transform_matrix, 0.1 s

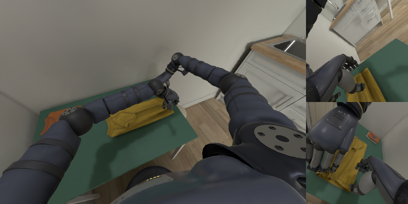R 548 -282 103, -10 0 -99, -1 100 0, 50, tips 15 15 124, 21 79 125, 4 79 125, -12 80 122, -28 82 109. L 430 -273 104, 8 3 -100, -5 100 2, 56, tips 15 -11 124, 21 -82 125, 4 -82 125, -13 -82 122, -28 -84 109. Base. Head -23 52. Camera 119 -30 630, 56 -24 -79, -40 -92 0
right matrix: -0.994 -0.015 -0.105 0.548 -0.015 1.000 -0.003 -0.282 0.105 -0.001 -0.994 0.103; gripper: 0.050; thumb: 0.015 0.015 0.124; index: 0.021 0.079 0.125; middle: 0.004 0.079 0.125; ring: -0.012 0.080 0.122; little: -0.028 0.082 0.109
left matrix: -0.996 -0.049 0.077 0.430 -0.047 0.999 0.025 -0.273 -0.078 0.021 -0.997 0.104; gripper: 0.056; thumb: 0.015 -0.011 0.124; index: 0.021 -0.082 0.125; middle: 0.004 -0.082 0.125; ring: -0.013 -0.082 0.122; little: -0.028 -0.084 0.109
base: 0.000 0.000 0.000
head: -0.407 0.911

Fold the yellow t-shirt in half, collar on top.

right matrix: -0.994 -0.015 -0.105 0.548 -0.014 1.000 -0.003 -0.282 0.105 -0.001 -0.994 0.103; thumb: 0.015 0.014 0.125; index: 0.021 0.080 0.126; ring: -0.013 0.079 0.121; little: -0.027 0.081 0.109
left matrix: -0.995 -0.020 0.101 0.433 -0.020 1.000 0.003 -0.281 -0.101 0.001 -0.995 0.103; ring: -0.012 -0.082 0.122
